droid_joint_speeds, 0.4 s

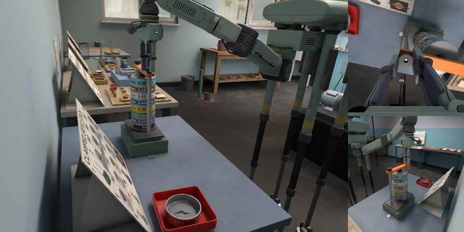R joints -27 111 79 46 -98 -112 143, 857 19 367, 0 0 -100, 24 -97 0, 26. Torso joints 617. Base. Camera 1114 875 525, -36 -86 -37, -93 37 5

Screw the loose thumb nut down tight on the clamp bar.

[0.00, 0.00, 0.00, 0.00, 0.00, 0.00, 0.02, 0.63, 0.000, 0.000, 0.000, 0.000]
